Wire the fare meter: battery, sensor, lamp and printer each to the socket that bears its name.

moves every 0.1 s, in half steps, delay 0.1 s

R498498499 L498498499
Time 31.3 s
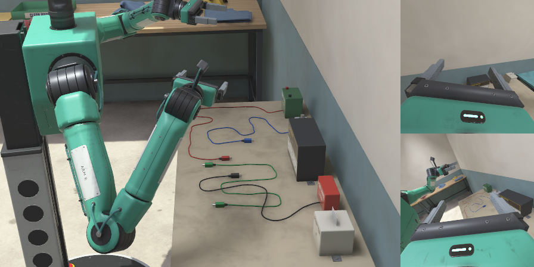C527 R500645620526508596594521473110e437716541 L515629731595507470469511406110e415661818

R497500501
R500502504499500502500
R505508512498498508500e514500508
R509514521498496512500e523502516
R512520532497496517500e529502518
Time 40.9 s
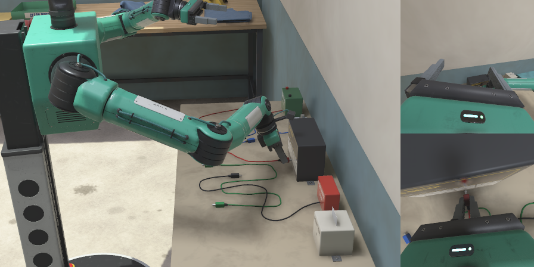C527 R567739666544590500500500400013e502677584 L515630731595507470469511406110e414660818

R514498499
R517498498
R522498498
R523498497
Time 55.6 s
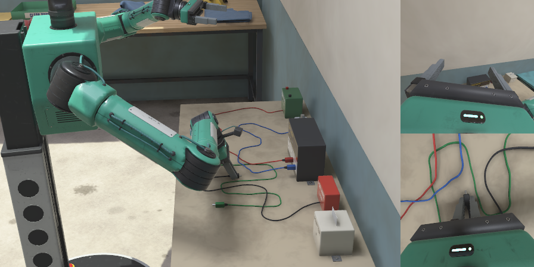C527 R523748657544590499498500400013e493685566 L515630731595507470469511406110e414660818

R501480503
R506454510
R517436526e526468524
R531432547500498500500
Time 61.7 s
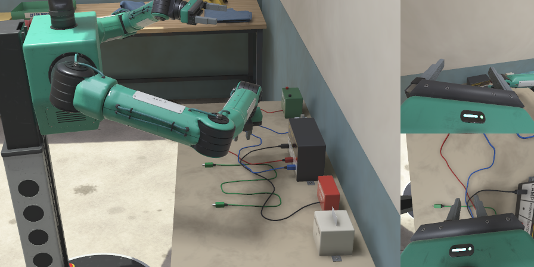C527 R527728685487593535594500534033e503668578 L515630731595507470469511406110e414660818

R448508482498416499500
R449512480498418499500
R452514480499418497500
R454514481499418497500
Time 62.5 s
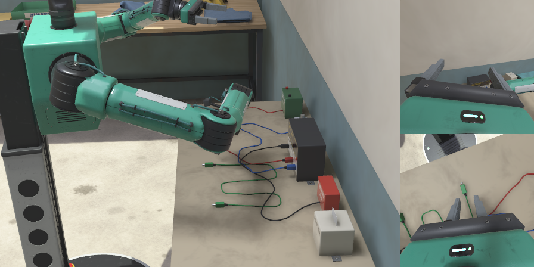C527 R506736678466594501504500600033e505670588 L515630731595507470469511406110e414660818

R473516491500486500500
hold
hold
hold
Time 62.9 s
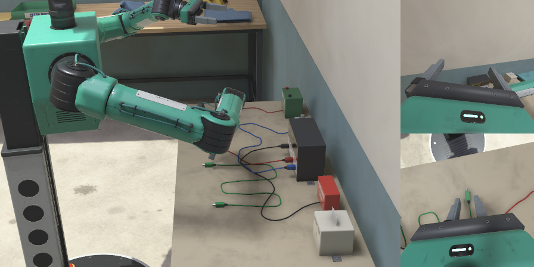C527 R503738677466594499498500600033e504671588 L515629731595507470469511406110e414660818

R497514498501504498500
R492528498501506498497
R490536497502506501500
R492536498502504501496
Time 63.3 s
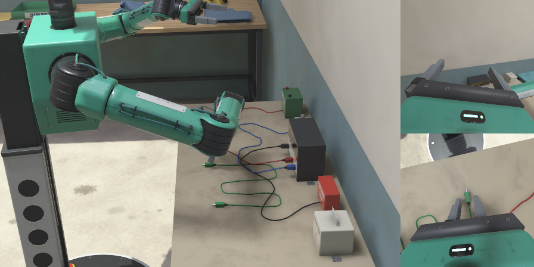C527 R502744677466594501502500600030e503674587 L515629731595507470469511406110e414660818

R495530497500502500500
R496520500
R496510500
hold
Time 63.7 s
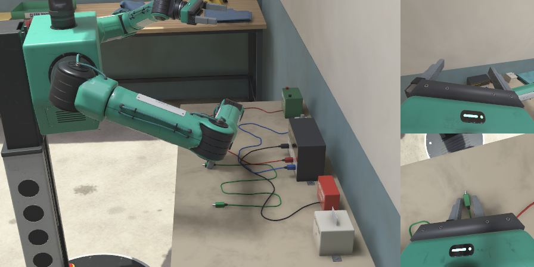C527 R501748677466594501502500600026e502676588 L515629731595507470469511406110e414660818

R497502498500500500474
hold
hold
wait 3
R500480500500506500500
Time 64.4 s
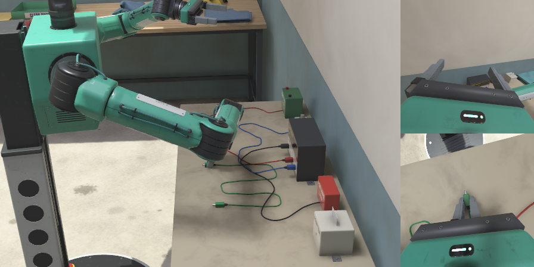C527 R501748677466594501502500600013e503676588 L515630731595507470469511406110e414660818

R504460500500514500500
R513452501500538500500
R521454503500562500500
R528464504502574501500
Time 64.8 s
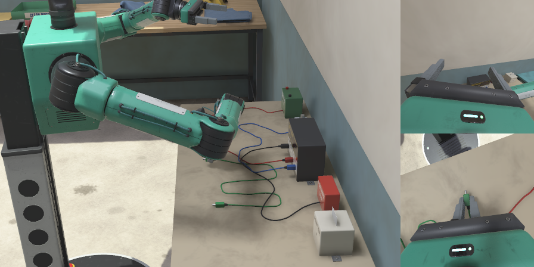C527 R504741677467594508524500597013e503673583 L515630731595507470469511406110e414660818

R532476504502578501500e496492463
R535484506500578500500
R540488507500578500500
R539494504500578500500
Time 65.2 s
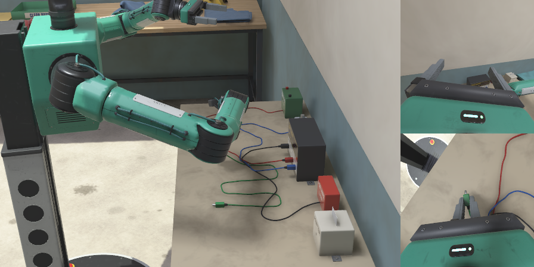C527 R511736679477594525574500567013e502672575 L515630731595507470469511406110e414661818

R540498502500578500500
R543500501500578500500
R543502501500578500500
R543504501498578499500
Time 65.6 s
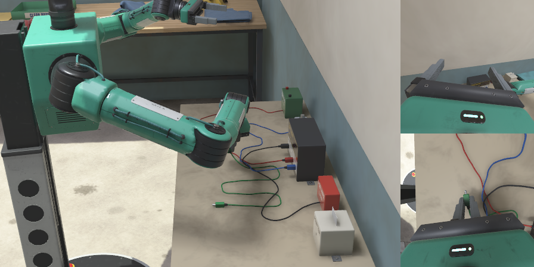C527 R521736680495594534599500513013e500673572 L515629731595507470469511406110e414661818

R541504500498578499500
R541504500500578500500
R542504499500578500500
R541504496500578500500
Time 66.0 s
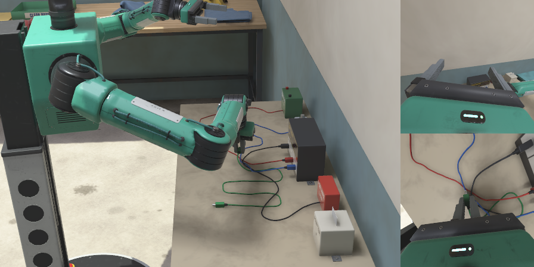C527 R531737680515594531589501455013e500676574 L515630731595507470469511406110e414661818

R540504495500578500500
R540504495500578500500
R540502495498578499500
R540504495498576499500
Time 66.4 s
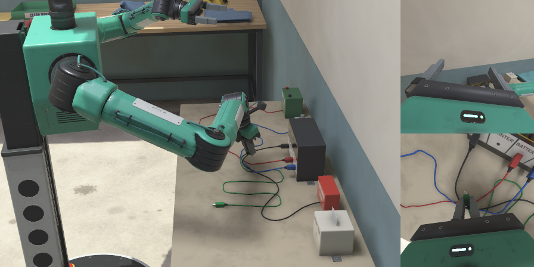C527 R540738679529594517548501412013e500680582 L515630731595507470469511406110e414661818

R542504494500572500500
R544504495501554498500
R541504496501532498500
R524502498500514500500
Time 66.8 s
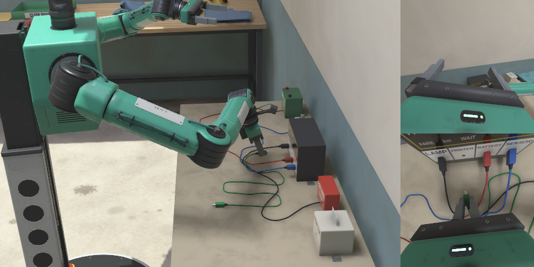C527 R550739678534594502504500400013e501682591 L515630731595507470469511406110e414661818

hold
R499496497
hold
R501498498
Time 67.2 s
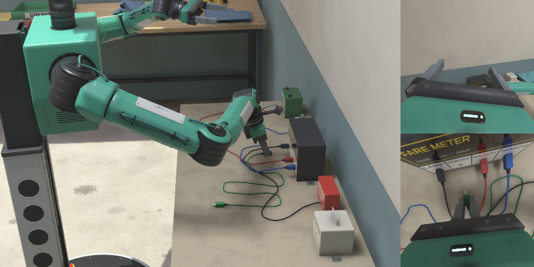C527 R552740678534594500500500400013e501682591 L515629731595507470469511406110e414661818

R514500499
R531500499
R542498499
R544498500
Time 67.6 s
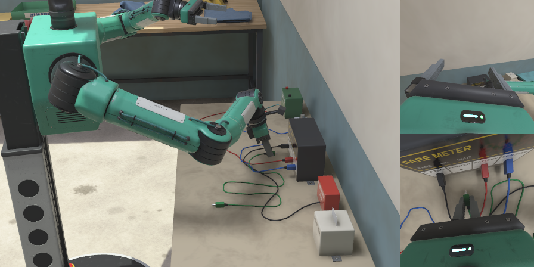C527 R557740678534594500500500400013e501681594 L515630731595507470469511406110e414661818

R537496500
R529496498499500497500
R522496498
R517498498
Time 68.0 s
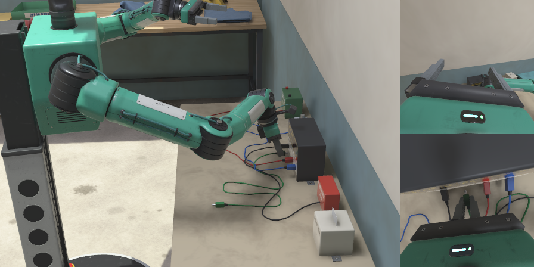C527 R565740679534594500500500400013e502680597 L515630731595507470469511406110e414661818

R514498499
R515498497
R518498496
R523498497
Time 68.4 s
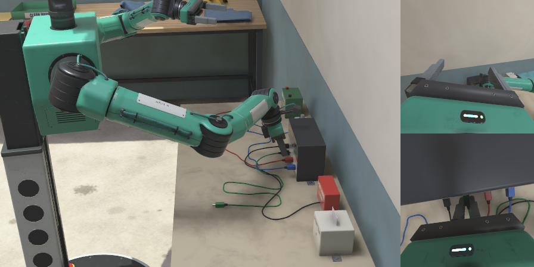C527 R568740679533594500500500400013e502679599 L515629731595507470469511406110e414661818

hold
hold
hold
R504498498
R495498497
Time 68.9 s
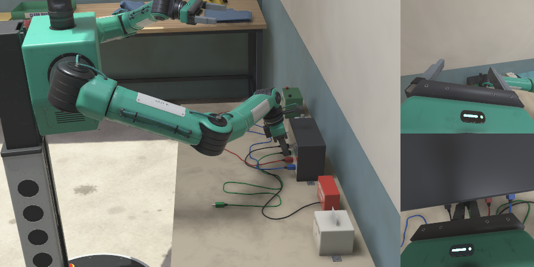C527 R569740679533594500500500400013e502679600 L515629731595507470469511406110e415661818

hold
R495496497
R495496497
hold
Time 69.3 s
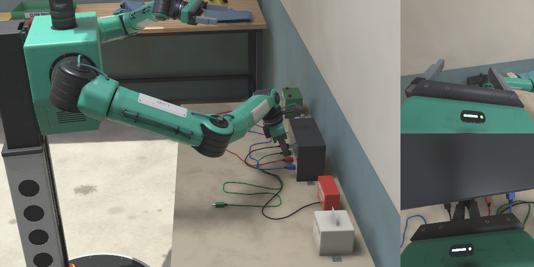C527 R569740679535594500500500400013e503679599 L515630731595507470469511406110e414661818

R497496498
hold
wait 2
R497496498500500500517
hold
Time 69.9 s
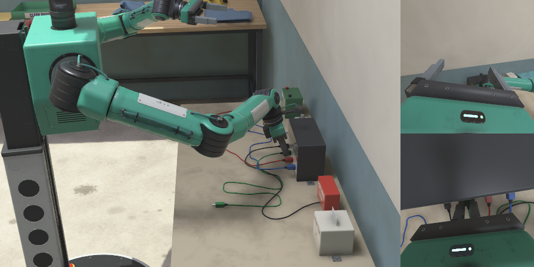C527 R569740679535594500500500400014e502679599 L515630731595507470469511406110e414660818

hold
hold
R499500497
hold
hold
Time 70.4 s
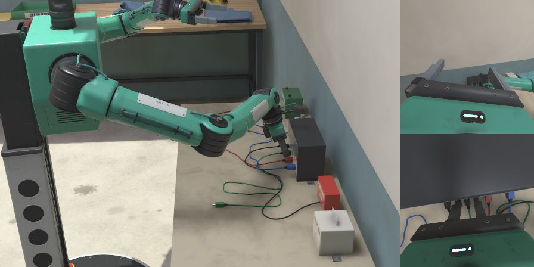C527 R569740679535594500500500400030e502679599 L515630731595507470469511406110e414661818

hold
R485478494
R472456489500498500500
R457442474500490500500
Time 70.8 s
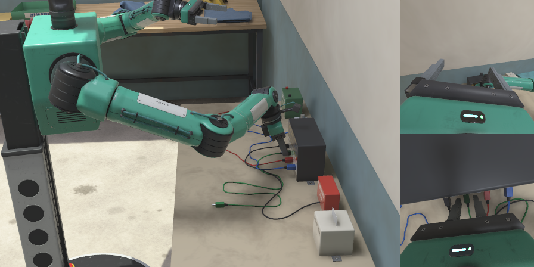C527 R566735678535594500501500400030e503678596 L515630731595507470469511406110e414661818

R447442459502480501500
R449458453502456501500
R452476450500432500500
R457490450500422500500
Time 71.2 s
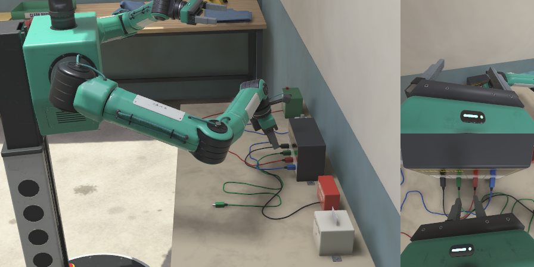C527 R555726668533594512533500406030e501674576 L515629731595507470469511406110e414661818

R459496454499420502500
R459500454499420502500
R460502452500420500500
R460504450502422501500
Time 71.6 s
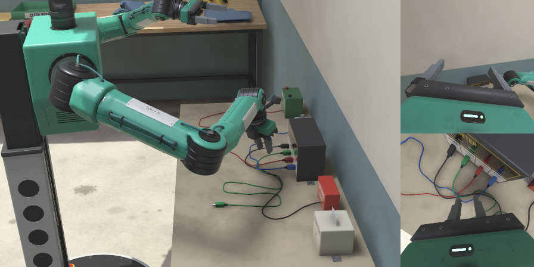C527 R546726658520594527581499442030e496671559 L515630731595507470469511406110e414661818

R460502450502422501503
R460500450500420500500
R458502449500420500500
R458502449500420500500
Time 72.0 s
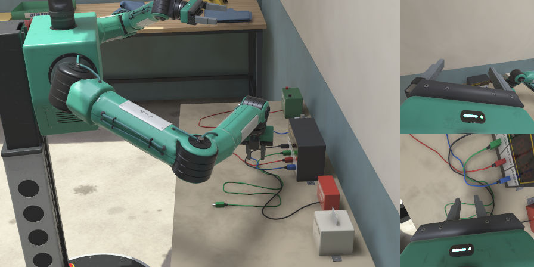C527 R537727647501594534600500498033e490669548 L515629731595507470469511406110e414661818

R458502449500422500500
R460502445500422500500
R460504445500420500500
R460506445500420500500
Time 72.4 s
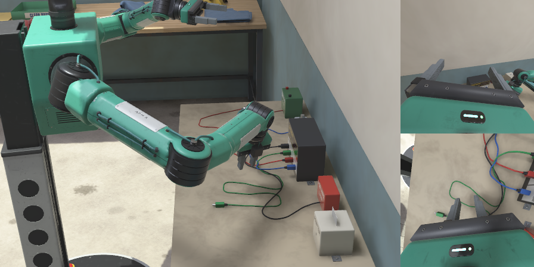C527 R528728635481594529583500556033e487668543 L515629731595507470469511406110e414661818

R459508447500420500500
R459512447500420500500e498490492
R459516447500422500500
R457522446500426500500
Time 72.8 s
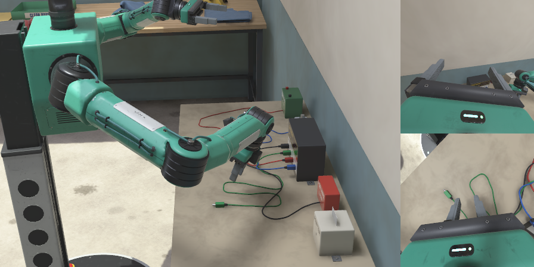C527 R520731624469594513536499593033e486666540 L515630731595507470469511406110e415661818

R453530446500432500500
R457534455500454500500
R465530469500480500500
R481516485500494500500
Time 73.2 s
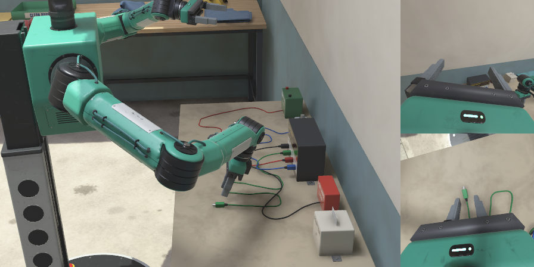C527 R511738614466594501502499600033e482667536 L515629731595507470469511406110e415661818

R493504496
hold
hold
hold
hold
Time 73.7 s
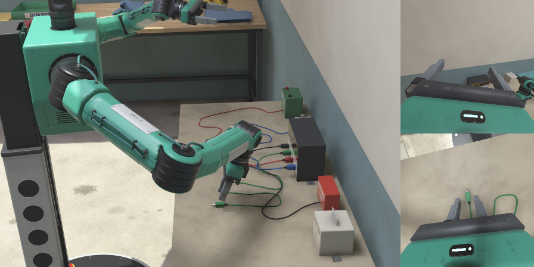C527 R510739614466594501501500600033e482667536 L515629731595507470469511406110e415661818

R500498500
hold
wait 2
R497514501
R495528502498500499497
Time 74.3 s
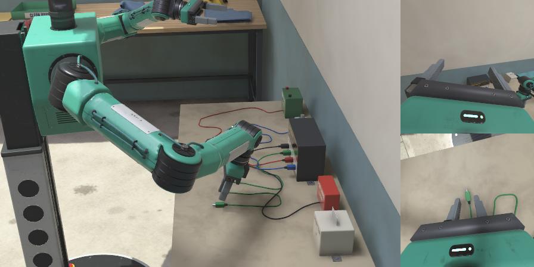C527 R510739614466594501501500600033e482668536 L515629731595507470469511406110e415661818

R495534502
R495534502500500500496
R493530501
R496520500
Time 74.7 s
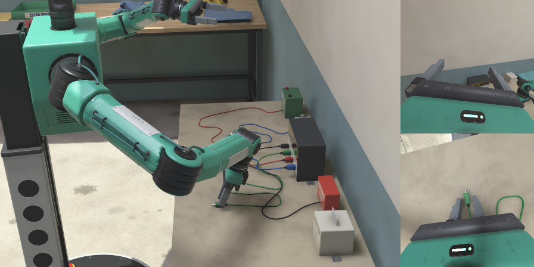C527 R509747614466594500501500600026e482671538 L515630731595507470469511406110e415661818

R498508499
R498504499501500498474
hold
R497504501500500500500
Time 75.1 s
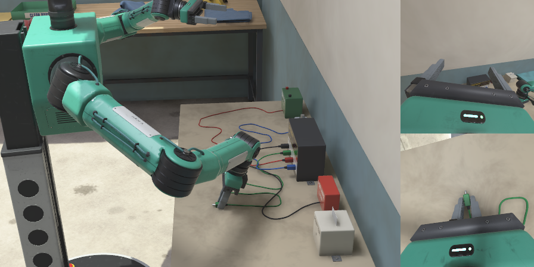C527 R509748614466594500501500600013e481672538 L515629731595507470469511406110e415661818

hold
hold
hold
R498482499500502500500
R502458497500510500500
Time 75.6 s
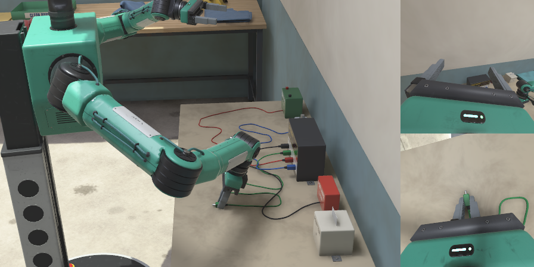C527 R509748614466594500502500600013e482671537 L515630731595507470469511406110e415661818

R511440485500536500500
R514438476500562500500
R520450468500574500500e464470454
R525468464500578500500e459472454
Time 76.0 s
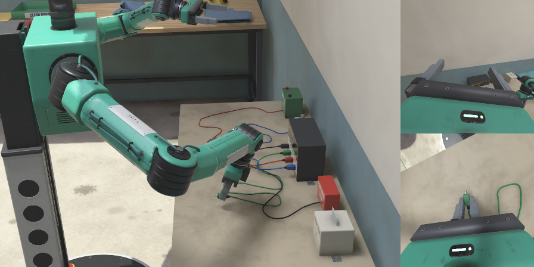C527 R512736610468594511535500594013e476665529 L515629731595507470469511406110e414661818

R529482461500580500500e457478457
R531490458500580500500
R532494456500580500500
R532498456499580497500
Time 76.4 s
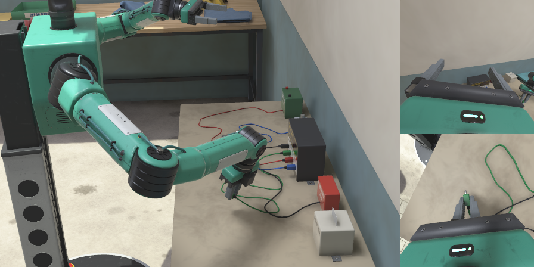C527 R519732601480594528582501557013e465661520 L515629731595507470469511406110e414661818

R533500454499580497500
R534498452500578500500
R534500452500578500500
R532500452500580500500
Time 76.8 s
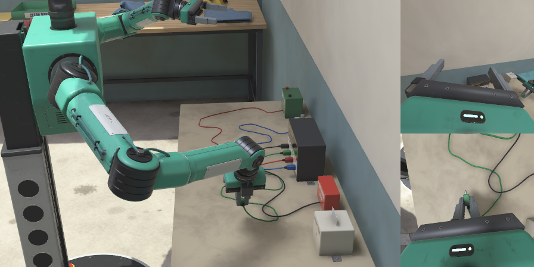C527 R527732591500594534600500499013e457658514 L515629731595507470469512406110e414661818

R532498452500580500500
R533500450500580500500
R533502450498580499500
R536502449498580499500e498494499
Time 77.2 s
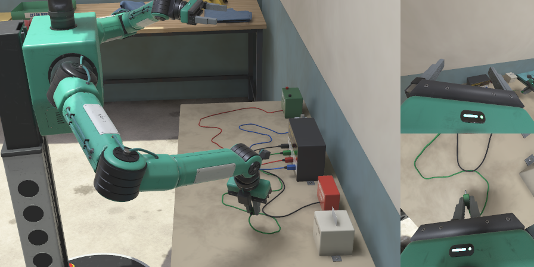C527 R534733579520594528581500441013e451656511 L515629731595507470469512406110e414661818

R537506452500580500500e507498504
R538508453500580500500e512508507
R542514455500578500500e521514512
R546518455498574499500
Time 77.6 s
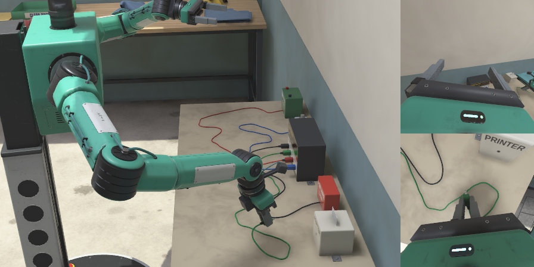C527 R543735568532594511532500405013e453656512 L515630731595507470469512406110e414661818

R544522463498548499500
R539522476500524500500
R523512488500510500500
hold
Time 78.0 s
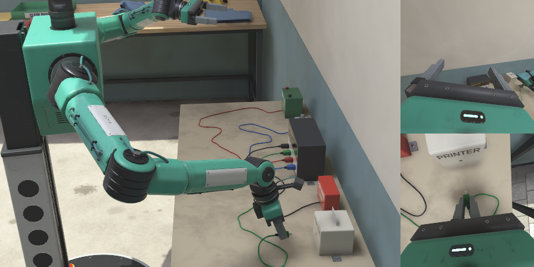C527 R552740561534594501501500400013e458660515 L515629731595507470469512406110e414661818

hold
hold
hold
hold
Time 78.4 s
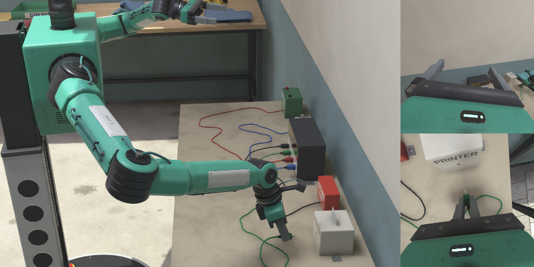C527 R553740561534594500500500400013e458660515 L515629731595507470469512406110e414661818

R515498502
R532498504
R544498507
R547498506
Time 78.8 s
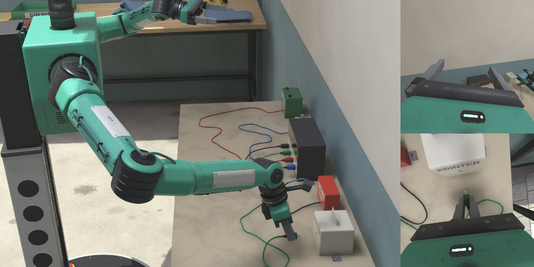C527 R559740562534594500501500400013e463662518 L515629731595507470469512406110e414661818

R541496505
R529496502501500498500
R521496500
R516496500
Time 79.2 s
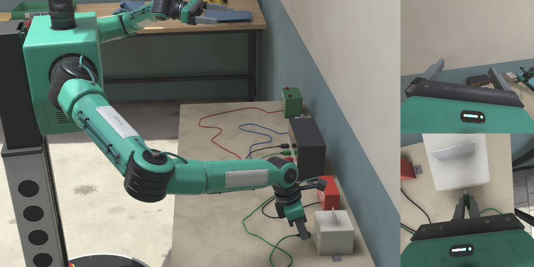C527 R567740562534594501501501400013e467664522 L515629731595507470469512406110e414661818

R513498501
R513500501
R518500501
R522500501
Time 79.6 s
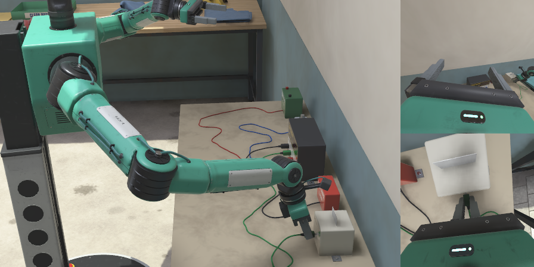C527 R568739562533594501501501400013e469664524 L515629731595507470469512406110e415661818

R521500500
hold
hold
hold
R504500500
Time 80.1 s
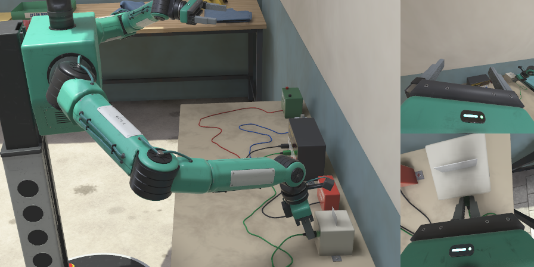C527 R569739562533594501500500400013e470665525 L515629731595507470469512406110e415661818

R496498500
hold
hold
R496498502
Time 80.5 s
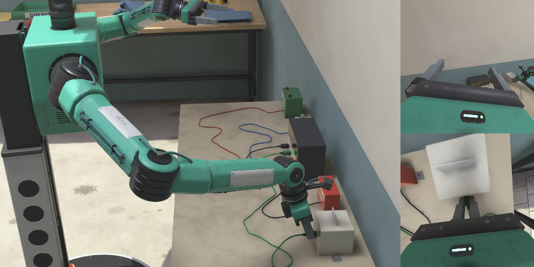C527 R570739562534594501500500400013e469664524 L515630731595507470469511406110e414661818

hold
R496498502500500500517
hold
hold
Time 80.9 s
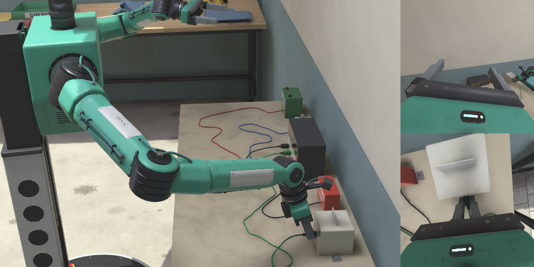C527 R569739563534594500500500400030e469664524 L515629731595507470469512406110e414661818

hold
hold
R498498499
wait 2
R488478500
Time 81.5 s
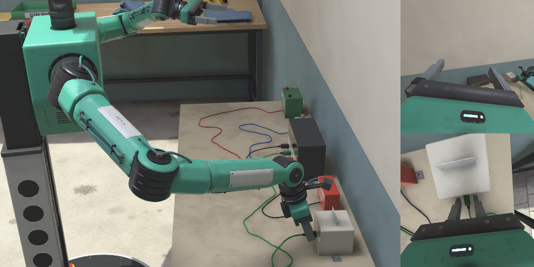C527 R569739562534594501500500400030e469664523 L515629731595507470469512406110e414661818

R475456500
R459436500500500496500
R445428499500500491511
R432430498500500488500
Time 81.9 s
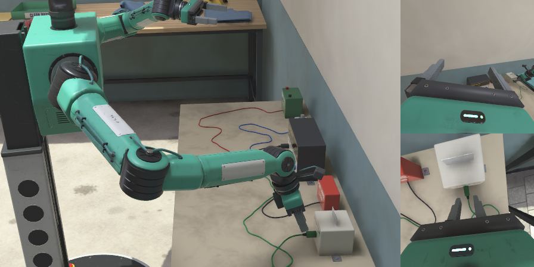C527 R561727562538593500500500400031e461658516 L515629731595507470469512406110e414661818

R424440501500500488527
R419450500500500488500
R420462499501500489508
R434474499500498491500
